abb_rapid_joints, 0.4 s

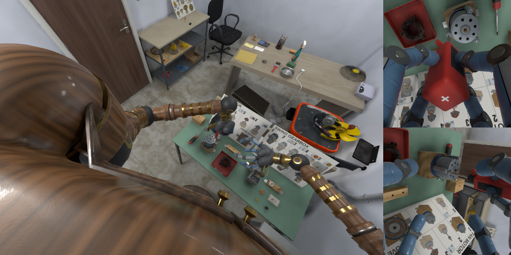R joints 73 55 -121 103 99 -45 -29, 501 -88 295, -2 79 -61, 70 45 56, 116, tips 0 -68 179, 67 0 179, 0 68 179, -67 0 179. L joints 50 41 -96 112 42 -101 -14, 539 90 323, 1 -2 -100, -28 96 -3, 35, tips 0 29 177, 29 0 178, 1 -26 178, -25 -1 177. Torso joints 731. Base. Camera 92 32 1138, 41 25 -87, 51 -86 0
T_ROB_R: MoveAbsJ [73.5,55.0,-121.5,103.4,98.9,-44.7,-28.8], vmax, fine, tool0;
T_ROB_R: g_MoveTo 115.9;
T_ROB_R: Set_thumb [0.0,-67.9,178.7];
T_ROB_R: Set_index [67.2,0.0,178.6];
T_ROB_R: Set_middle [0.1,67.7,178.6];
T_ROB_R: Set_ring [-67.3,-0.2,179.0];
T_ROB_L: MoveAbsJ [49.8,41.4,-96.4,111.9,42.3,-100.6,-14.4], vmax, fine, tool0;
T_ROB_L: g_MoveTo 34.7;
T_ROB_L: Set_thumb [0.0,28.7,177.1];
T_ROB_L: Set_index [29.3,0.0,177.7];
T_ROB_L: Set_middle [1.3,-25.6,177.6];
T_ROB_L: Set_ring [-25.0,-1.1,177.4];
Set_torso [731.2];
Set_base [0.0,0.0,0.0];

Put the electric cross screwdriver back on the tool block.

T_ROB_R: MoveAbsJ [73.5,55.0,-121.5,103.5,98.8,-44.6,-28.8], vmax, fine, tool0;
T_ROB_R: g_MoveTo 116.3;
T_ROB_R: Set_thumb [0.0,-68.0,178.7];
T_ROB_R: Set_index [66.9,-0.2,178.7];
T_ROB_R: Set_middle [0.1,67.6,178.6];
T_ROB_R: Set_ring [-67.1,0.0,178.9];
T_ROB_L: MoveAbsJ [49.8,43.3,-94.4,112.3,44.8,-101.6,-17.2], vmax, fine, tool0;
T_ROB_L: g_MoveTo 19.3;
T_ROB_L: Set_thumb [-1.0,0.9,160.3];
T_ROB_L: Set_index [-12.6,1.0,149.8];
T_ROB_L: Set_middle [0.8,14.4,148.5];
T_ROB_L: Set_ring [14.9,-1.1,149.4];
